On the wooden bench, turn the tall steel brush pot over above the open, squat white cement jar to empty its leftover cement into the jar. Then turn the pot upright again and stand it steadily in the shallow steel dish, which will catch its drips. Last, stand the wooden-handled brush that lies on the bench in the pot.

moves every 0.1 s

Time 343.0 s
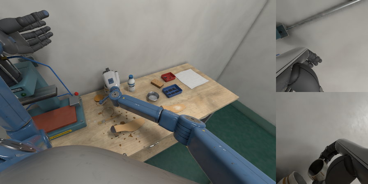C545 R448645436489558580469421553060t521523677i534604678m509604678r486561579l469560573e559620310 L403530387567482572562460433136t521515675i530352677m506351678r482350673l460353646e378640303

R508497503489503516500e503490506
R508496502489502516500e504488508
R508497502489502516500e505489507
R509495501490503515500e505493505
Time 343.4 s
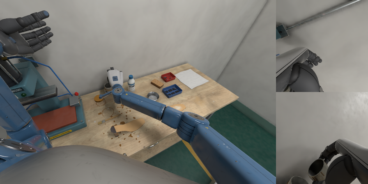C545 R450646437476566571490426566060t521523677i534604678m509604678r486561579l469560573e562617312 L403531387567482572562460433136t521515675i530352677m506351678r482350673l460353646e378640302

R508488495490503516500e510491506
R508479486490502516500e518488507
R515471475490502516500e532483508
R524468467490501515500e542489503
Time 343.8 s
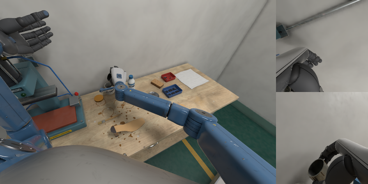C545 R454638431462568563510435576060t521523677i534604678m509604678r486561579l469560573e572613314 L403531386567482572562460433136t521515675i530352677m506351678r482350673l460353646e378640302

R534472464491501515500e547499494
R541478466491501514500t503529495e549506486
R547485469492501513500e550509481
R550489472492500513500e551509477
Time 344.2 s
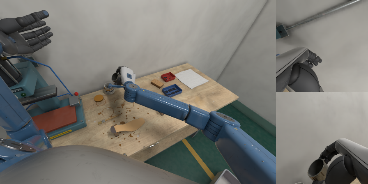C545 R468629417449565556525449582060t521523677i534604678m509604678r486561579l469560573e593615308 L403530387567482572562460433136t521515675i530352677m506351678r482350673l460353646e378640303

R553495475493500512500e551508474
R555497478493500512500e548514467
R556501481493500512500e545515464
R557505483493500512500e545510463
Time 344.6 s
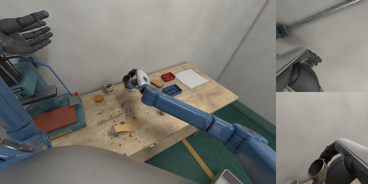C545 R489628407438560550534463586060t521523677i534604678m509604678r486561579l469560573e613621295 L403531387567482572562460433136t521515675i530352677m506351678r482350673l460353646e378640303

R558508487494501512500e544504464
R558511490494501513500e542502464
R557514494493501513500
R556519497493500513500
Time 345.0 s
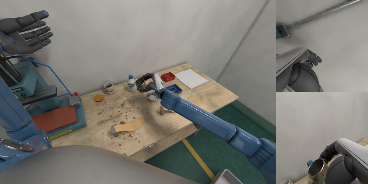C545 R512632403428552546541478589060t521523677i534604678m509604678r486561579l469560573e630622279 L403530387567482572562460433136t521515675i530352677m506351678r482350673l460353646e377640303

R554523502493501514500e527500468
R551529506493501515500e520500474
R541532512494501513500e510502484
R531534515495501509500
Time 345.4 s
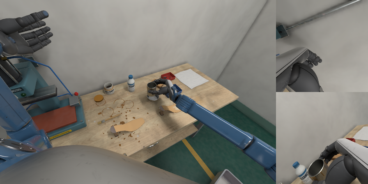C545 R532643406419541542544495590060t521523677i534604678m509604678r486561579l469560573e639623268 L403530387567482572562460433136t521515675i530352677m506351678r482350673l460353646e377640303

R517526513498501505500
R508516509
R502506503500501499500
hold
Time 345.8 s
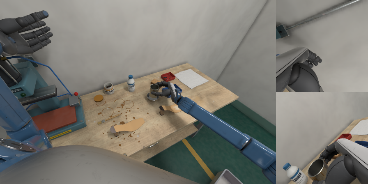C545 R536651410417538542544499590060t521523677i534604678m509604678r486561579l469560573e637625267 L402531387567482572562460433136t521515675i530352677m506351678r482350673l460353646e377640302

hold
hold
hold
hold
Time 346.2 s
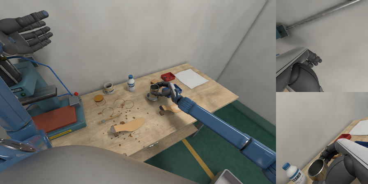C545 R537651410418538542545499589060t521523677i534604678m509604678r486561579l469560573e637625267 L403530387567482572562460433136t521515675i530352677m506351678r482350673l460353646e377640303

R500499499
R500499499
R500499499
hold
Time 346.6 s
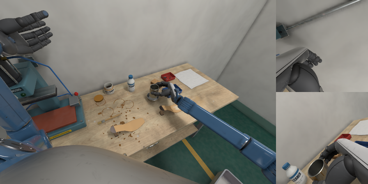C545 R536651410418538542545499589060t521523677i534604678m509604678r486561579l469560573e637625267 L403530387567482572562460433136t521515675i530352677m506351678r482350673l460353646e377640303

hold
hold
Rt504529495i498485497
hold
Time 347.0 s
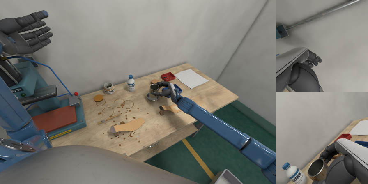C545 R536651410418539542545499589060t521523677i534604678m509604678r486561579l469560573e637625267 L403530387567482572562460433136t521515675i530352677m506351678r482350673l460353646e377640303

hold
hold
hold
hold
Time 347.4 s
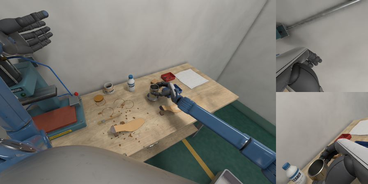C545 R536651410418539542545499589060t522522677i533605678m509604678r486561579l469560573e637625267 L403530387567482572562460433136t521515675i530352677m506351678r482350673l460353646e377640303

hold
hold
hold
hold
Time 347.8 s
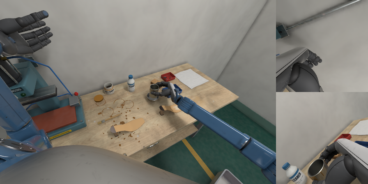C545 R536651410418539542545499589060t522522677i533605678m509604678r486561579l469560573e637625267 L403530387567482572562460433136t521515675i530352677m506351678r482350673l460353646e377640303

R500501500500500501500
R500505500500500502500
R501511500501500502500
R502516500
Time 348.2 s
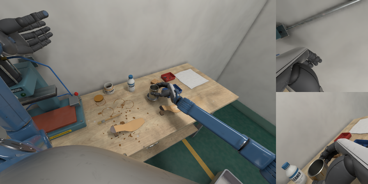C545 R536654411417537542545499589060t522522677i533605678m509604678r486561579l469560573e636627267 L403530387567482572562460433136t521515675i530352677m506351678r482350673l460353646e377640303

R501518499
R500517499
R500513499
R500510499
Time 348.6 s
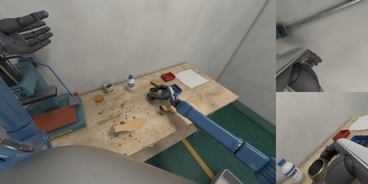C545 R536661411417536542545499589060t522522677i533605678m509604678r486561579l469560573e632631265 L403530387567482572562460433136t521515675i530352677m506351678r482350673l460353646e377640303

R501506499
R501502499
R501501498t501529495m499487496
hold
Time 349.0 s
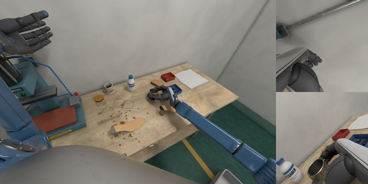C545 R536663411417536542545499589060t523522677i534605678m509604678r486561579l469560573e631632265 L403530387567482572562460433136t521515675i530352677m506351678r482350673l460353646e377640303

hold
hold
hold
hold
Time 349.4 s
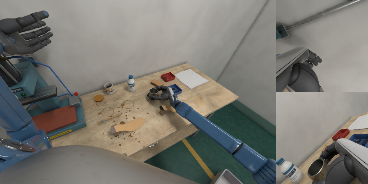C545 R536663411417536542545499589060t522522677i534604678m509604678r486561579l469560573e631633265 L403530387567482572562460433136t521515675i530352677m506351678r482350673l460353646e377640303

hold
hold
hold
Rt500519497i499490498m500491497
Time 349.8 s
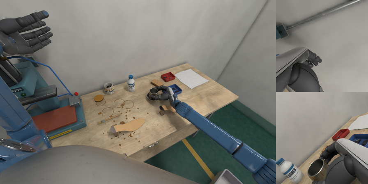C545 R536663411417536542545499589060t522522677i534604678m509604678r486561579l469560573e631633265 L403530387567482572562460433136t521515675i530352677m506351678r482350673l460353646e377640303

Rt500504500i500498500m500498500
Rt500499500i500501500m500501500
hold
Ri500501500m500501500
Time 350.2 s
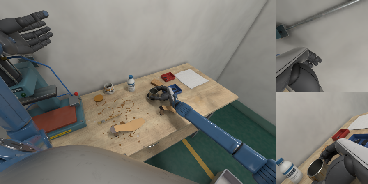C545 R536663411417537542545499589064t523520677i534606678m509605678r486561579l469560573e631633265 L403530387567482572562460433136t521515675i530352677m506351678r482350673l460353646e377640303

Rt499500500i500501500m500501500
Rt500497500i500504500m500504500
Rt499494500i500509500m500510500r500498505l501497503
Rt499491500i500511500m500512500l500498504
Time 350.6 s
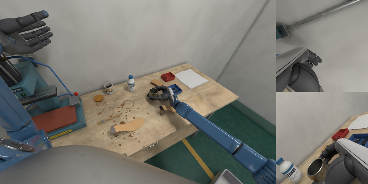C545 R536663411417537542545499589072t522517677i534611678m509610678r486561580l469559573e631633265 L403530387567482572562460433136t521515675i530352677m506351678r482350673l460353646e377640303

Rt499495500r500497510l501497508
Rt500499500r500499506l500500505
Rt500502500r500500505l501500503
R501498499t500499500i500503500m500502500r500500503l501500502
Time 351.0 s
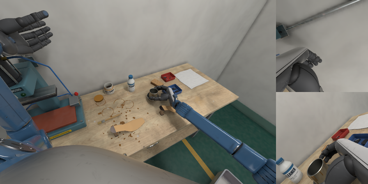C545 R536663411417537542545499589084t522513677i534618678m509619678r486558589l469557580e631633265 L403530387567482572562460433136t521515675i530352677m506351678r482350673l460353646e377640303

R503495498t500495500i500506500m500506500l501500502
R506491496t500493500i500508500m500508500r500500503l500500502
R510485493r500499502l500500502e514487501
R514478492t500497500
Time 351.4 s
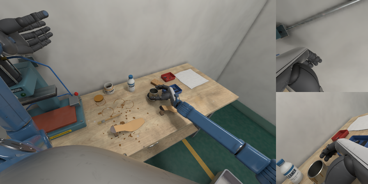C545 R538660410417536542545499589098t521507677i534626678m509626678r486558593l469556583e634630264 L403530387567482572562460433136t521515675i530352677m506351678r482350673l460353646e377640303

R519472491
R520470490l501499501
R518472490
R514478491
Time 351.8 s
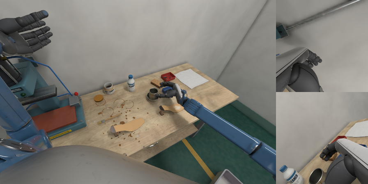C545 R546649406417537543546499589099t521506677i534627678m509627678r486557593l470556584e643622261 L403530387567482572562460433136t521515675i530352677m506351678r482350673l460353646e377640303

R510484494
R506491496
R502495498500499501500
hold
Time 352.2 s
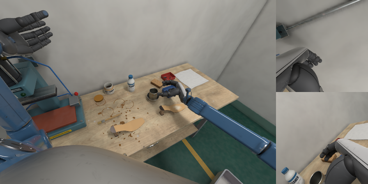C545 R548645405417536542545499589100t521506677i534627678m509627678r486557593l470555584e647619260 L402530387567482572562460433136t521515675i530352677m506351678r482350673l460353646e377640303

hold
R501499498
hold
hold
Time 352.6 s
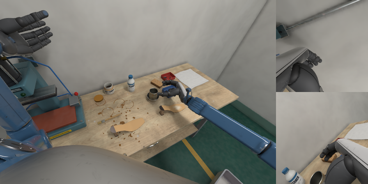C545 R548645405417536542545499589100t521506677i534627678m509627678r486557593l470555584e647618260 L402530387567482572562460433136t521515675i530352677m506351678r482350673l460353646e377640303

R502499498
hold
hold
hold
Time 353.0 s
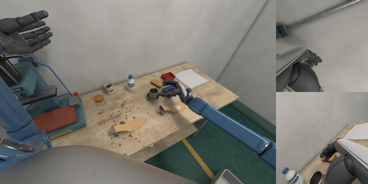C545 R549645405417536542545499589100t521506677i534627678m509627678r486557593l470555584e647618260 L402530387567482572562460433136t521515675i530352677m506351678r482350673l460353646e377640303

hold
Rt500497500i498505500m499489497
Rt500490501i494511501m498458480
Rt500484500i492518499m499443454
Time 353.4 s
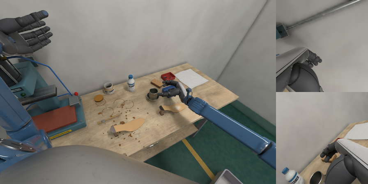C545 R549645405417536542545499589098t521502677i531633679m508610672r486557593l470555584e647618260 L402530387567482572562460433136t521515675i530352677m506351678r482350673l460353646e377640303

Rt500485499i491515498m501452439
Rt500489498i493509498m502478451
hold
Rm500499491
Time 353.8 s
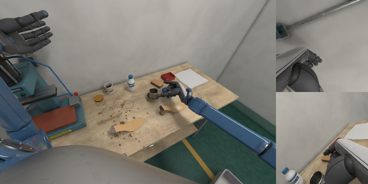C545 R549645405417536542545499589098t521485676i522648677m509562608r486557593l470555584e647618260 L402530387567482572562460433136t521515675i530352677m506351678r482350673l460353646e377640303

hold
R500499498t500503501i500498501
R497498497500499498500t500506501i500494501
R491498495500498496500t500509501i500491501
